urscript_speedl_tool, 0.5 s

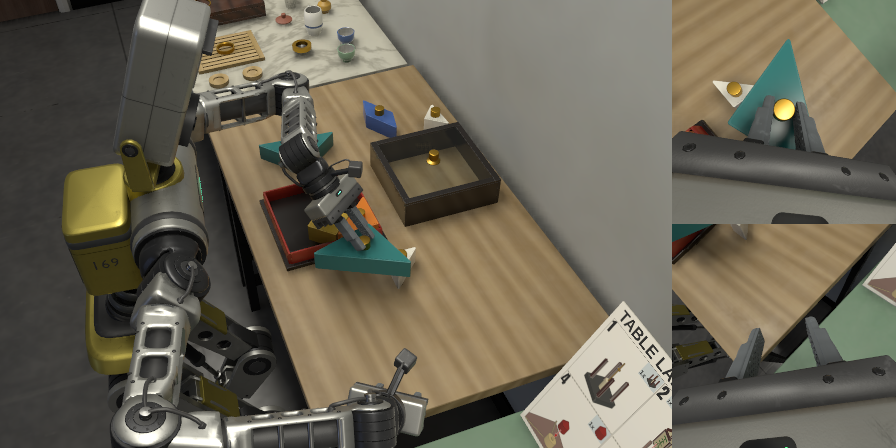R 53 1034 661, 21 71 68, 95 0 -30, 51. L 7 1036 1013, 54 76 -35, -54 0 -84, 24. Base. Camera 1192, -3 70 71, 100 4 0

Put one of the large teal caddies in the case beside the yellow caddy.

speedl(in_tool([0.000, 0.000, 0.000, 0.00, 0.00, 0.00]), a=5) # right
rq_move(137) # right
speedl(in_tool([-0.118, -0.046, -0.100, -0.47, 0.00, 0.55]), a=5) # left
rq_move(232) # left
set_base([0.000, 0.000, 0.000])
